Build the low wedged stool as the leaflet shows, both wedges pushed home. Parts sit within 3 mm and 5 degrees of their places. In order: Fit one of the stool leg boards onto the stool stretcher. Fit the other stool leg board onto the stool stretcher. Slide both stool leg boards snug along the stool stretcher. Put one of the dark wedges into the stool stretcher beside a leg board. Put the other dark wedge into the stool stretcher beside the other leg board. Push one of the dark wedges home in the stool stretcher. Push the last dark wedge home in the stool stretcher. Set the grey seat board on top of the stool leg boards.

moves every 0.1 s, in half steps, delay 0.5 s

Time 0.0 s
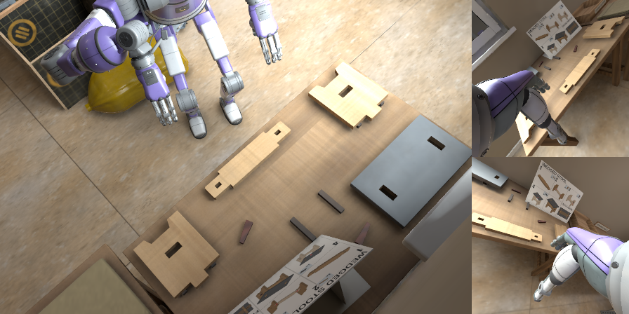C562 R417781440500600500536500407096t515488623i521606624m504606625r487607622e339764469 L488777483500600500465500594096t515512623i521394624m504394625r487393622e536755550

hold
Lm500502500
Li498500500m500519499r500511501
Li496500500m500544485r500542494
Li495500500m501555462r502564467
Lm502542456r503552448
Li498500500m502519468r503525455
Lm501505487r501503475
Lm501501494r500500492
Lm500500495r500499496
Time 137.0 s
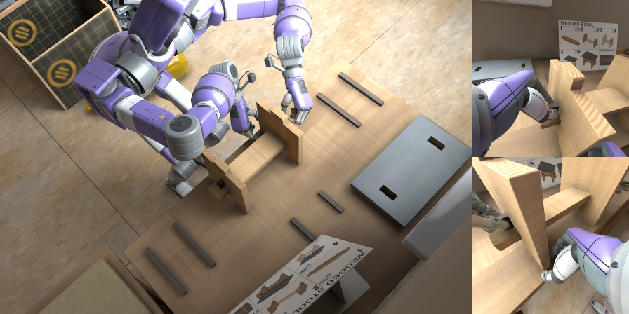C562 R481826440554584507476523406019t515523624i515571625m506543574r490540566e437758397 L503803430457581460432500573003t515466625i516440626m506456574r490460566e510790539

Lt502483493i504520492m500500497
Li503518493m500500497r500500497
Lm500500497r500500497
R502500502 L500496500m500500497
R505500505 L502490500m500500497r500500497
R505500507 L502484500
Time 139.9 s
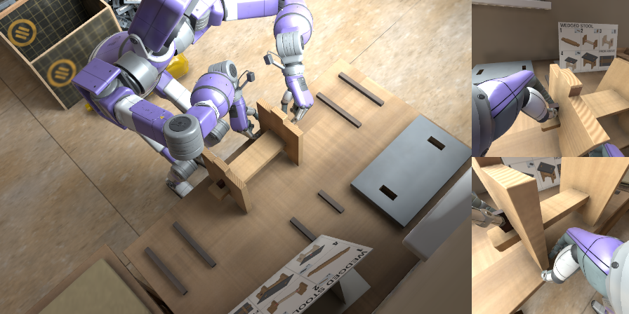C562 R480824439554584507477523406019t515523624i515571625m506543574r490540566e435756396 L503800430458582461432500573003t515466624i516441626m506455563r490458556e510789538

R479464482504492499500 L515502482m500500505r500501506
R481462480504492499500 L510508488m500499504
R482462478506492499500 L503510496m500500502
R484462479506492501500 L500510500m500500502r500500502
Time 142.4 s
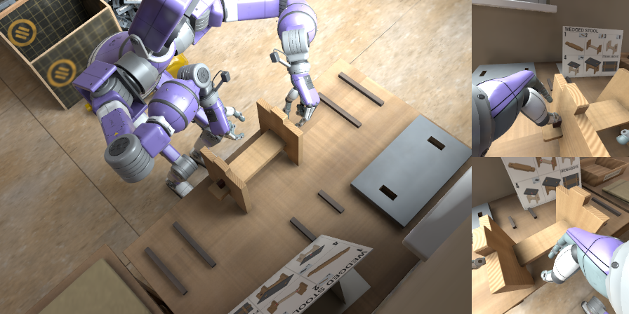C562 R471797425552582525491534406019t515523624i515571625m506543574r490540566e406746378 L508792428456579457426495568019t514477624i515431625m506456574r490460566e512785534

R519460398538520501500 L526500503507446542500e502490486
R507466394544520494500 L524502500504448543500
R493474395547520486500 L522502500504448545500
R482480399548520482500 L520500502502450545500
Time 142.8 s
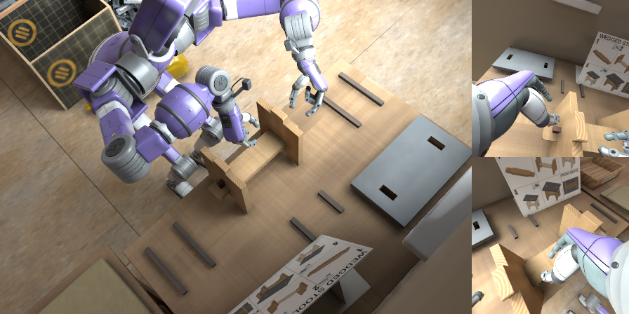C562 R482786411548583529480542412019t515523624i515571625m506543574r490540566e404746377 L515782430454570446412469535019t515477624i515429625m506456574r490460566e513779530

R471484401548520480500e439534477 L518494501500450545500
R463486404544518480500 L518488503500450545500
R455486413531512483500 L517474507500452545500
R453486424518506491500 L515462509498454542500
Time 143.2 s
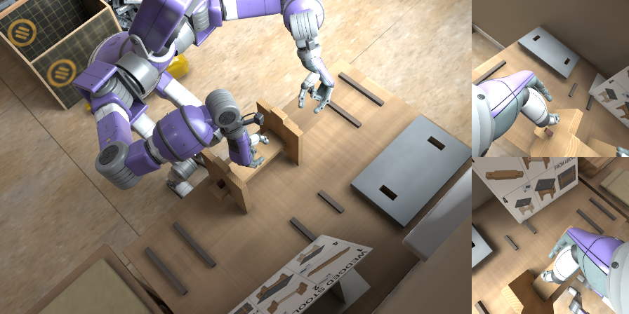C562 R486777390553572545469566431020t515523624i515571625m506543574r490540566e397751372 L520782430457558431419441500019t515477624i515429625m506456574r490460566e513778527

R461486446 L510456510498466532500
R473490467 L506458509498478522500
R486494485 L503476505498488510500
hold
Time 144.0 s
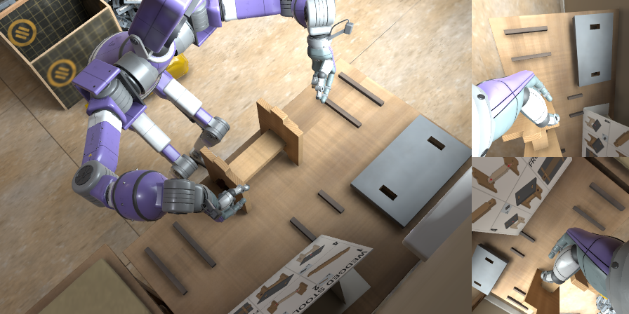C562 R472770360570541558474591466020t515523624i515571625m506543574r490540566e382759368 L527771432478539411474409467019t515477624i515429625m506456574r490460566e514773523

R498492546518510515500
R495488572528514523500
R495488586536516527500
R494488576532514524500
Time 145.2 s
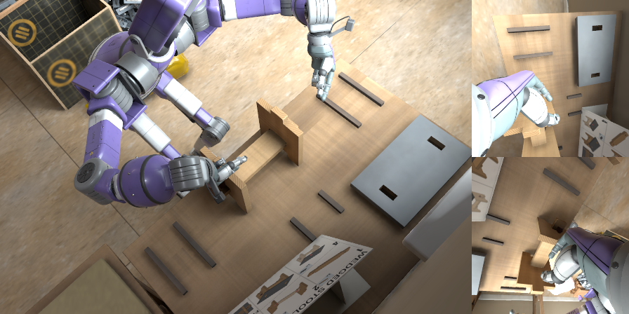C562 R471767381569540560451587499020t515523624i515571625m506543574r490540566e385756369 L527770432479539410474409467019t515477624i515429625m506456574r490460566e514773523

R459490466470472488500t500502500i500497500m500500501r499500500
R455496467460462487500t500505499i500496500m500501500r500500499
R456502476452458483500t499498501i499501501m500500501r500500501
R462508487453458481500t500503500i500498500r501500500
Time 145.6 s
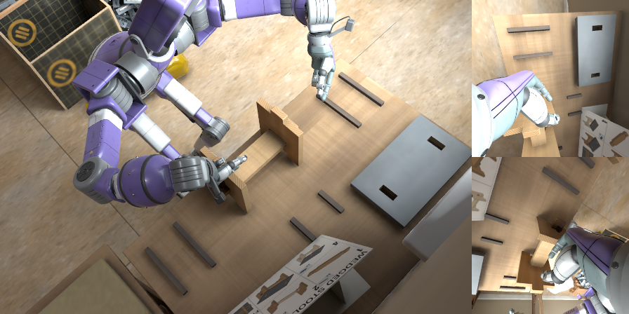C562 R470767381569540560450587498019t515523624i515571625m506543574r490540566e384756369 L527770432479539410474409467019t515477624i515429625m506456574r490460566e514773523

R469514494453456479500t500497500i499500500r500500501
R474518499453456479500t500498500
R477522506453456477500i500501500
R480526511455456478500
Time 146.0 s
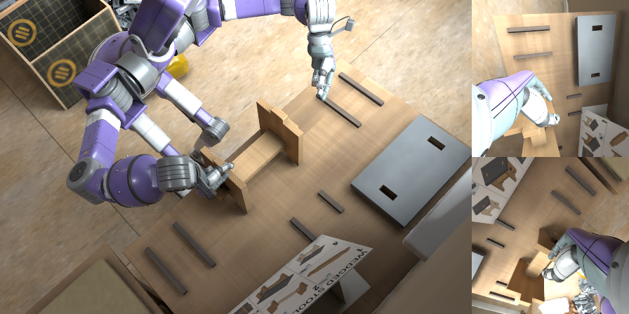C562 R462766375560548563460587471012t515528624i516567625m506543574r490540566e379755369 L527770432479539410474409467019t515477624i515429625m506456574r490460566e514773523

R483532513456456476500
R487538516456456476500
R488544520456456474500
R494548523458456474500
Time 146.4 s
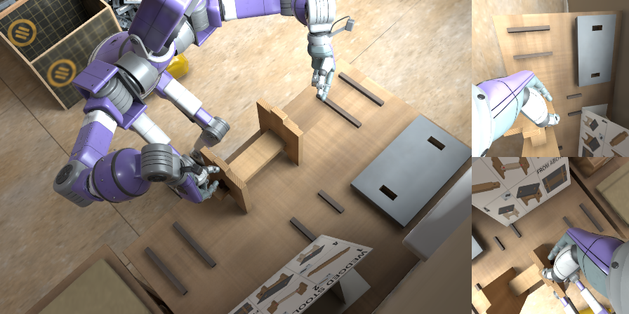C562 R455769373549562561488574434013t515527624i515567625m506543574r490540566e370758368 L527770432479539410474409467019t515477624i515429625m506456574r490460566e514773523

R499560528460456472500
R505568529462456473500
R509568528470464476500
R514562523479474482500
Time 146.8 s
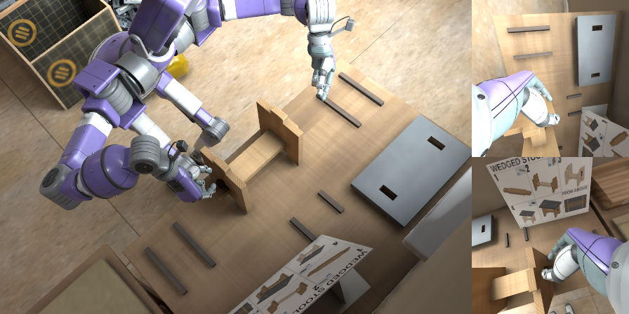C562 R451776375542574553525547415014t515526624i515568625m506543574r490540566e357764369 L527770432479539410474409467019t515477624i515429625m506456574r490460566e514773523

R511552516488486490500
R505538507
R500530502
R500526500500500500500
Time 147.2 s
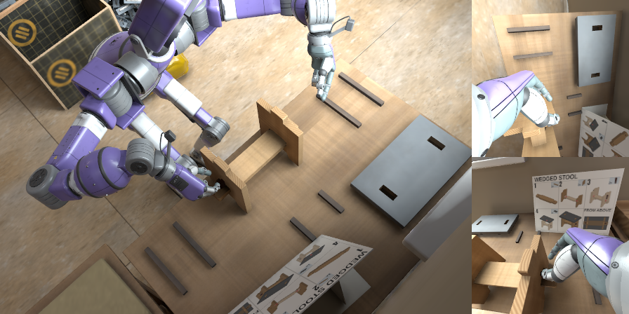C562 R451790381542581542561510421014t515526624i515568625m506543574r490540566e342772374 L527770432479539410474409467019t515477624i515429625m506456574r490460566e514773523

R500516498
hold
hold
hold
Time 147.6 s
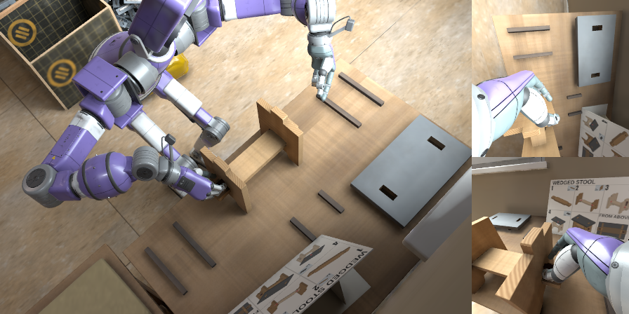C562 R453800384543581540568500427014t515526624i515568625m506543574r490540566e340774375 L527770432479539410474409467019t515477624i515429625m506456574r490460566e514773523

R500500500
Rt500503500i499498500 L498498500
Rt500505500i500496500 L483484495502502498500
Rt500505500i500496500 L461468489504504499500
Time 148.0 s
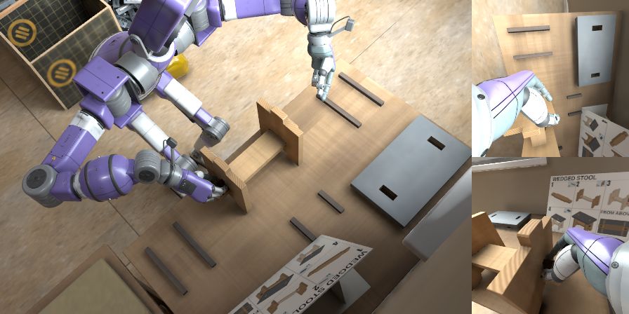C562 R452803384543581540568500427014t515526624i515568625m506543574r490540566e340774375 L527770432479539410474409467019t515477624i515429625m506456574r490460566e514773523

Rt500505500i500495500 L433450480511508498500e496450467
Rt500504500i500496500 L409440473515512495500e490418464
Rt500504500i500495500 L392442468520516491500e478392464
Rt500504500i501495500 L386458469524520490500e469392458
Rt500504500i501495500 L382484468526526490500e467418445
R500498500t500501500i500499500 L384510469526530489500
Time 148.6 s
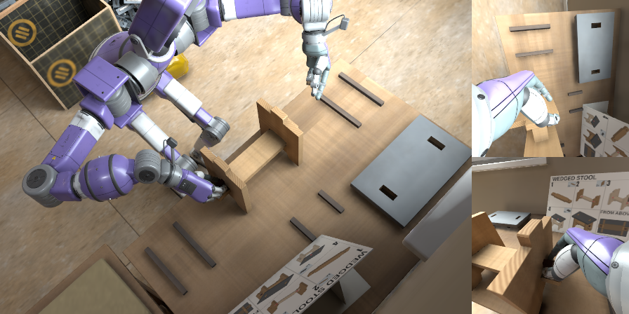C562 R453803384543581539568500427008t515531624i515564625m506543574r490540566e340774375 L522766430477541412473410465019t515477624i515429625m506456574r490460566e514771521

R500494500t501507498i501493498m500500499r500500499 L390542470523534488500
R500488500t501513495i502487495m500500497r500500497 L401566474514534488500
R500486500t502517493i503483493 L413588478506534489500
R500486500m500500497r500500497 L422600482500534490500
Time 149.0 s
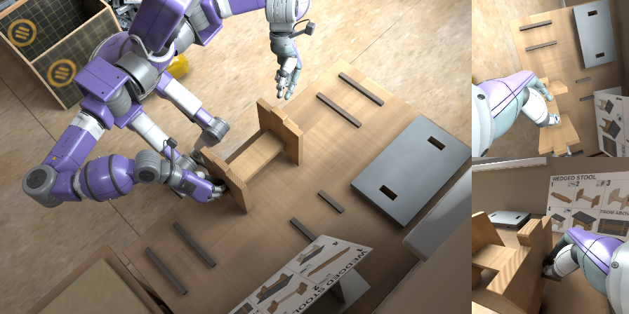C562 R452803384543581539568500427002t515535625i516560626m506543574r490540566e340775375 L499756424470556423463418456019t515477624i515429625m506456574r490460566e509751513

Rt502517494i503483494m500500497r500500497 L436608484492532490500
Rm500500497 L444614486483532493500e517562495
R500500500m500500497r500500497 L450618487474532495500e520582504
L453620488468530496500e520596512
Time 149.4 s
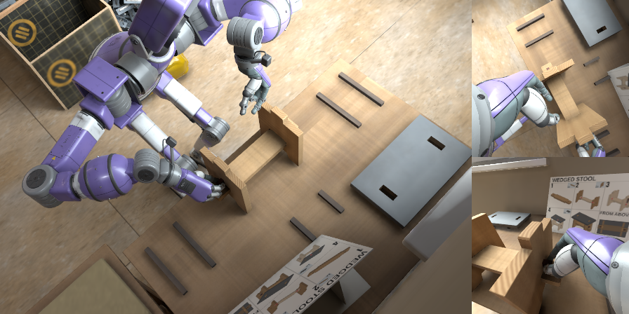C562 R452801384543581539568500427000t515536624i516558625m506543572r490540564e340774375 L473770418458569441443430458019t515477624i515429625m506456574r490460566e505748498

Ri502483493m500500497r500501497 L456618486464526499500
L458614484461524501500
L464594483467520504500
Rm500500497r500501498 L471570482475514504500
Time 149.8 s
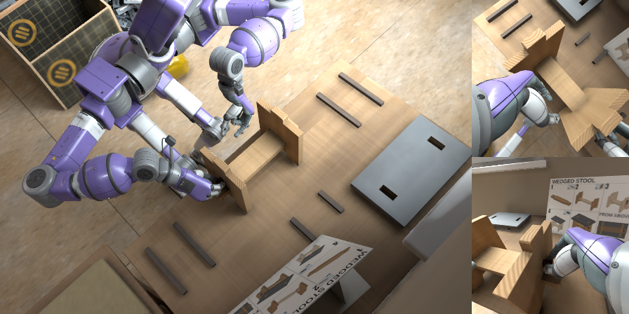C562 R452800384543581539568500427000t515537624i517558626m506544568r490540561e340774375 L460794415449566445431430481019t515477624i515429625m506456574r490460566e508761495

L475550481483506503500
L479534482492502501500
Rm500501499r500501499 L488518488
hold
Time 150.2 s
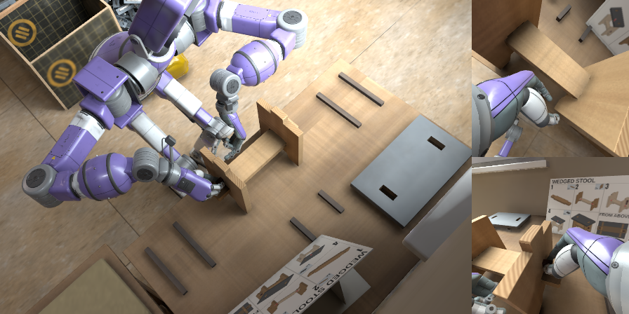C562 R452800384543581539568500427000t515536624i516558626m506544566r490541558e340774375 L451814412440553440430429508019t515477624i515429625m506456574r490460566e510778498

hold
hold
hold
L497500495e496516497
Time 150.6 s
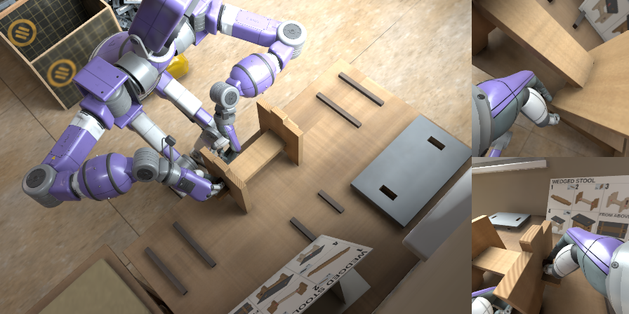C562 R452800384543581539568500427000t515536624i516558625m506544563r490542556e340774375 L446824408436546438432430519019t515477624i515429625m506456574r490460566e508791498

L495500493e491524492
L493500495e491522492
L495500495e493518495
hold
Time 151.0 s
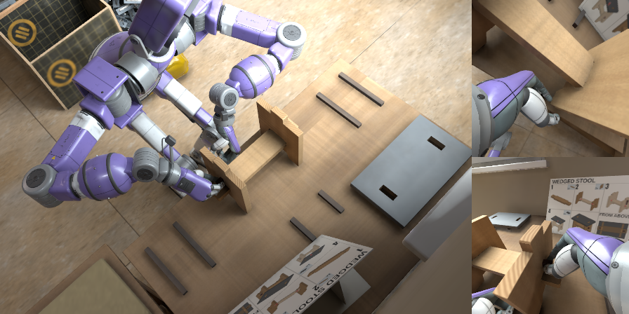C562 R452800384543581539568500427000t515536624i516558625m506545563r490543556e340774375 L446824408436546438431430519019t515477624i515429625m506456574r490460566e508791498

L496502497
hold
hold
hold
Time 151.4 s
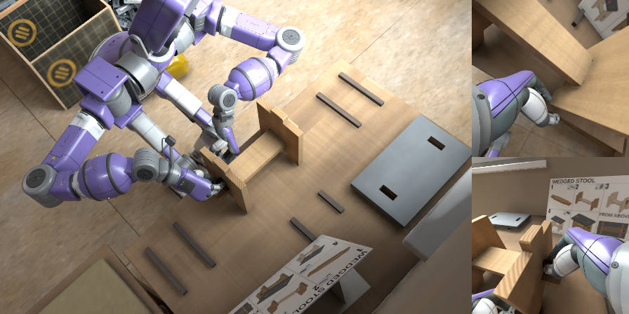C562 R452800384543581539568500427000t515536624i516558625m506545563r490543556e340774375 L445824407436546438431430519019t515477624i515429625m506456574r490460566e507796496

R500500500502500498500t501509497i501491497 L506500503
Rt501500500i500499500 L509498508
R500500500502500498500t500499500i500501500 L510496510
R500498500502500498500t500499500i500501500 L510494510
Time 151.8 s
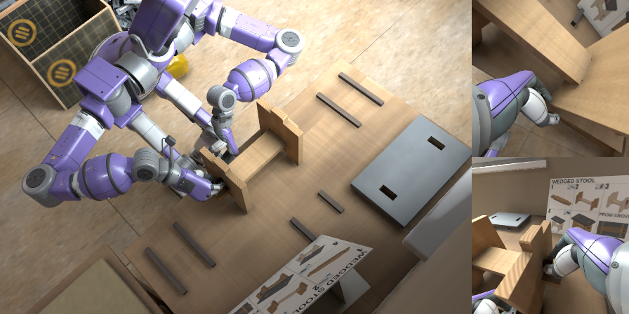C562 R452800384543581539568500427000t515536624i516558625m506545563r490543556e340774375 L444824406436546438431430519019t515477624i515429625m506456574r490460566e506796496

R498486500500500500500t500498500i500502500 L516486513
R500474498497500504500t500498500i500502500 L520476516504498501500
R505472495t500494500i499506500m500498503r500499504 L520468516508496499500
R510482488t500495500m500497505r500498506 L518466511511494498500
R515492484i499503500m500499507r500497507 L515462509513494498500
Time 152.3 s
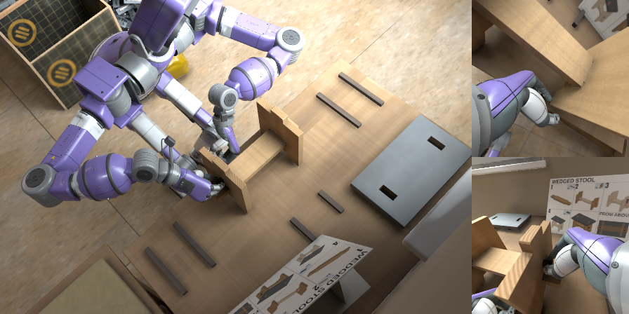C562 R452800384544580541568500427002t515535624i516559626m506545563r490543556e340774375 L446824408436546438431430519019t515477624i515429625m506456574r490460566e507796497

R515502482m500500504r500499505 L515462507514492499500e503454484
R510508488498500500500m500500503r500500504e507494497 L515462507516492499500e502470488
R503510494m500500502r500500503 L513462506514492499500e501458486
R500508500m500500502 L513462506514492499500
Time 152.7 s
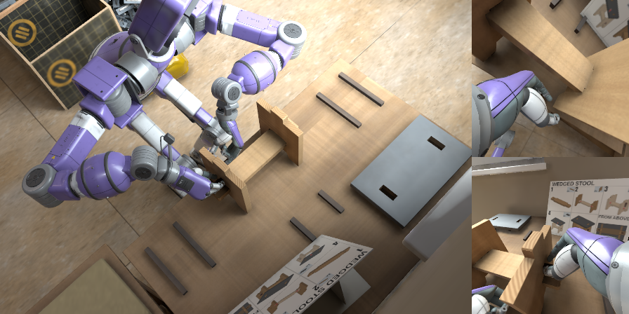C562 R453795383543581540568500426008t515531624i516563626m506543564r490542558e342773374 L450818411437548439431429515019t515477624i515429625m506456574r490460566e509791500

R500510500m500500502 L513464504513492498500
R500508500m500500502 L512468502510494500500
R500508500 L510476502508494499500
Rm500501502 L504486501
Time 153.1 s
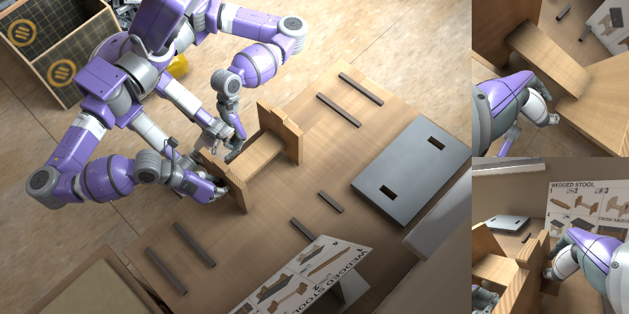C562 R455796380543581540568500427011t515528624i515566626m507542570r490541564e344773373 L453812413441554440430429505019t515477624i515429625m506456574r490460566e510785498

L500496500502500500500
hold
Rt498499500
hold
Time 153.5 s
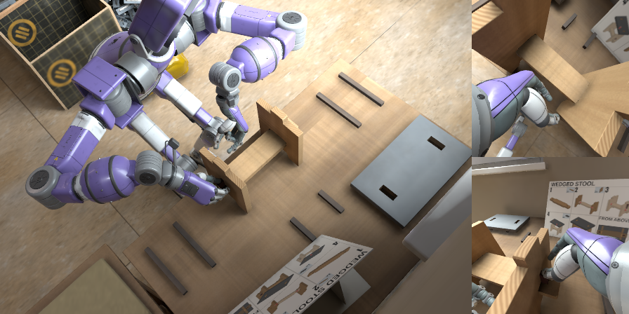C562 R455798380543581539568500427010t516529624i515565626m507542572r490540566e343773373 L456804414445561443429429494019t515477624i515429625m506456574r490460566e509776495

L500500500
R500502500
hold
hold
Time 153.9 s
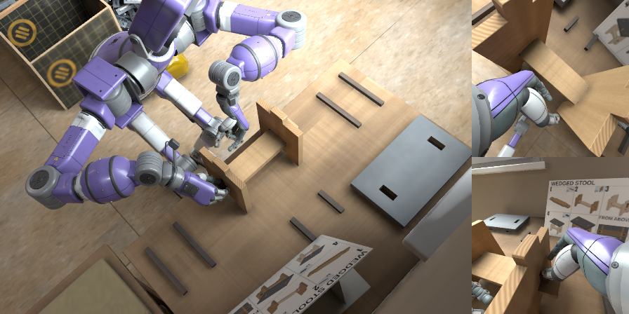C562 R455798380543581539568500427010t516529624i515565626m507543574r490540566e343773373 L456802414445561443429430492019t515477624i515429625m506456574r490460566e509775495

hold
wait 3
Rt500499501
hold
hold
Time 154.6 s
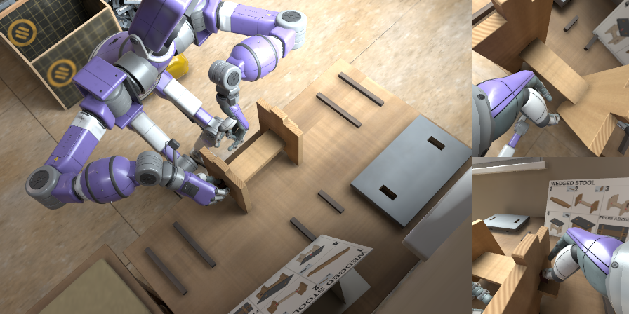C562 R455798380543581539568500427011t514528624i515565626m507543574r490540566e343773373 L456802414445561443429430492019t515477624i515429625m506456574r490460566e509775495

hold
Rt500501500
Rt501501499
hold
L496514499496502499500
L489534496490506500500
L483548495484510501500
L481554493480512500500
L479556490479512502500
L478556488479512502500e498552520
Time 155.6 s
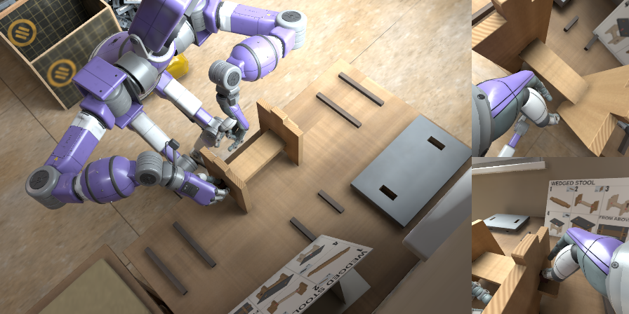C562 R455798380543581539568500427011t515528624i515565626m507543574r490540566e343773373 L456803414445561443429430493019t515477624i515429625m506456574r490460566e509776495

L478548486481510503500
L478540486487506502500
L479528484494502501500
L480520484
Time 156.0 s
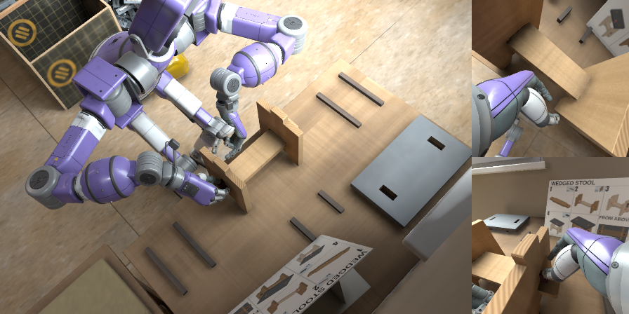C562 R455798380543581539568500427011t515528624i515565626m507543574r490540566e343773373 L452814412440553440430429508019t515477624i515429625m506456574r490460566e509787499

L486510487
L491504492
L495500495
L495500495
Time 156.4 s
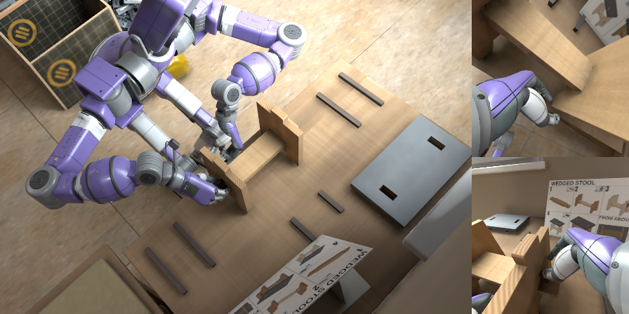C562 R455798380543581539568500427011t515528624i515565626m507543574r490540566e343773373 L448822409436546438431430519019t515477624i515429625m506456574r490460566e508794500

hold
hold
R498496500
R496490501
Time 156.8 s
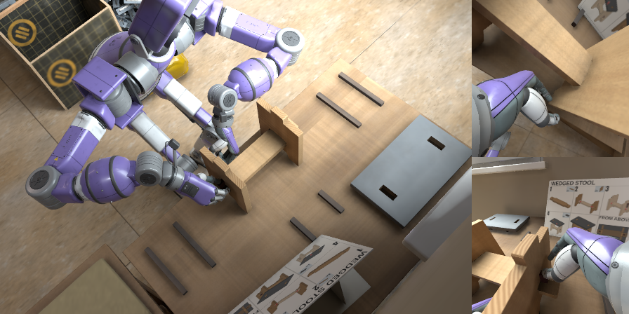C562 R455798380543581539568500427011t515528624i515565626m507543574r490540566e343773373 L445824407436546438431430519019t515477624i515429625m506456574r490460566e506797496

R493486505
R488486508
R488492508
hold
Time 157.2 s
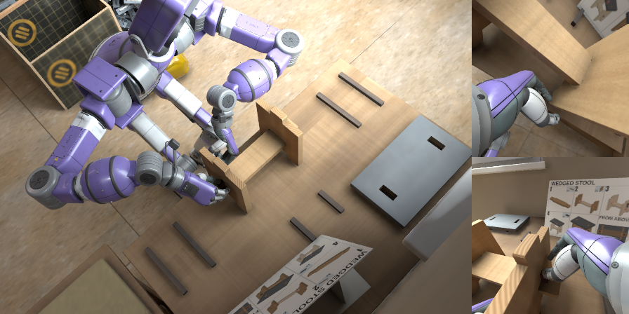C562 R455798380543581539568500427011t515528624i515565626m507543574r490540566e343773373 L444824406436546438431430519019t515477624i515429625m506456574r490460566e506797495

R500498500
hold
hold
hold
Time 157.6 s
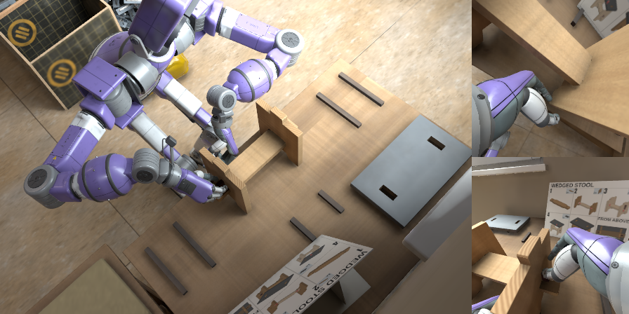C562 R453795381543581539568500426011t515528624i515565626m507543574r490540566e342773374 L444824406436546438431430519019t515477624i515429625m506456574r490460566e506797495

R508498491 L505500505
R514498480 L510498510
R519498475 L518490515
R519496475 L521482518502500500500e514478523
R519496475e516494491 L523468518506496499500
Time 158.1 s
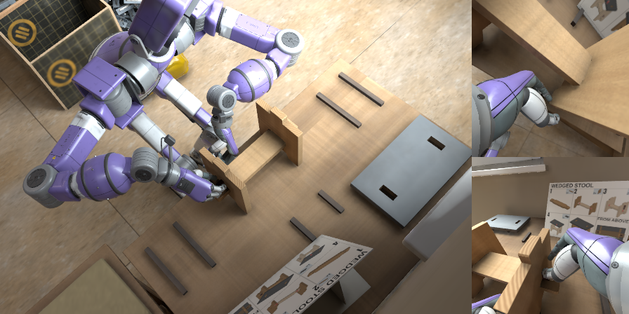C562 R453795381543581539568500427011t515528624i515565626m507543574r490540566e342773374 L444824406436546438431430519019t515477624i515429625m506456574r490460566e506797495

R516498479 L523458516513494498500
R510498488 L522452512517492497500
L521452510521490498500
L519448509520490500500
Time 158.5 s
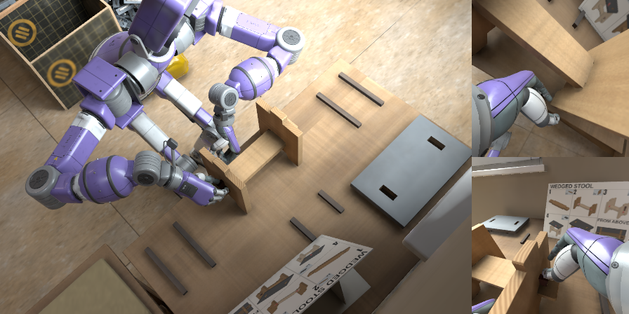C562 R456795377543581540568500427011t515528624i515565626m507543574r490540566e345773373 L447823409436546438431430519019t515477624i515429625m506456574r490460566e508795499

L517450509518490499500
L515456507514490499500
L511464504513492498500
L508478501
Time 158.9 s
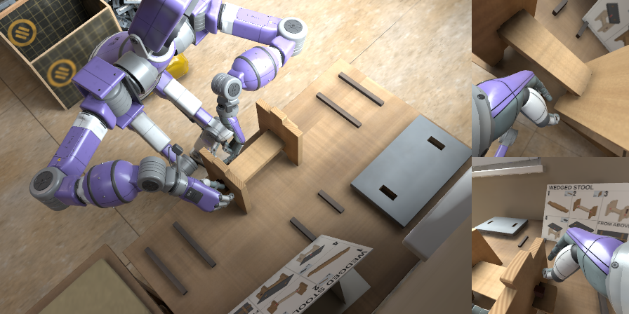C562 R459794374543581540568500427011t515528624i515565626m507543574r490540566e347772372 L452815412439551439430429511019t515477624i515429625m506456574r490460566e510788499

hold
L500500500
hold
R498498498502500500500t500498500i500502499 L500498500
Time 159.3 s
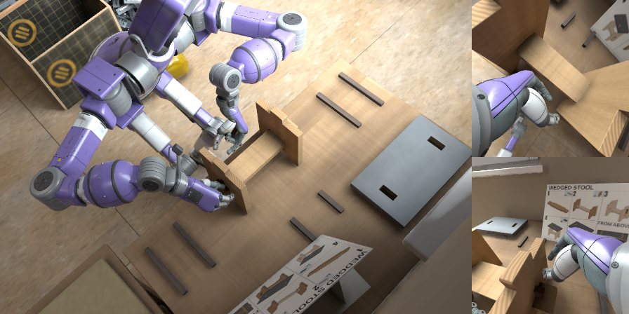C562 R459794374543581539568500427011t515528624i515565626m507543574r490540566e347772372 L455805414444559442429429496019t515477624i515429625m506456574r490460566e509778496

R497482493508508503500t500494500i500506499 L503480505502498502500
R494466489517516505500t500495500 L508458510501494506500
R494456487529526509500i500504500 L519430518502490513500e506462521
R497458485538536515500 L532412526503486517500
R503466484543540518500 L549406531504482523500
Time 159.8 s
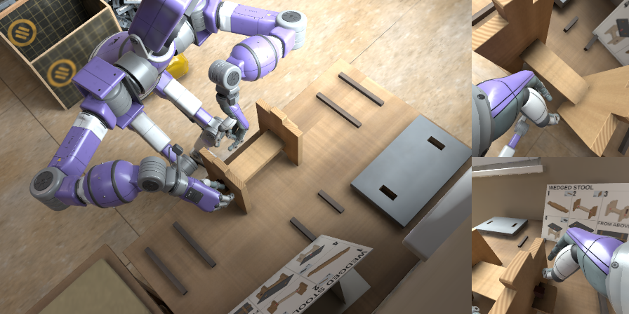C562 R459794374543581539568500427011t515528624i515565626m507543574r490540566e347772372 L456802414445561443429430492019t515477624i515429625m506456574r490460566e509775495

R507472483545542518500e541476489 L565408536505478527500e503484527
R511480484545542518500e540476491 L576422538505474529500e510484557
R513482484547542519500 L588434540504470531500
R517486485546540516500 L596448540504470531500
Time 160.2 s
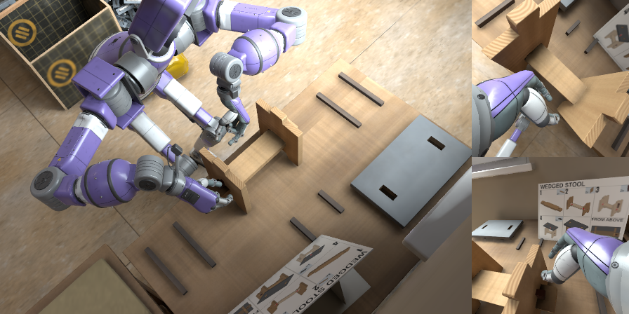C562 R458787372545577546556515419019t515523624i515571625m507543574r490540566e351770371 L459792417445559441434426488019t515477624i515429625m506456574r490460566e510769499

R519488483548540517500 L607462540504468533500
R524488482548540517500 L609478538502466533500e503504560
R526484480548540517500 L609492536502464535500e500498565
R530478479546538516500 L599516528502462533500
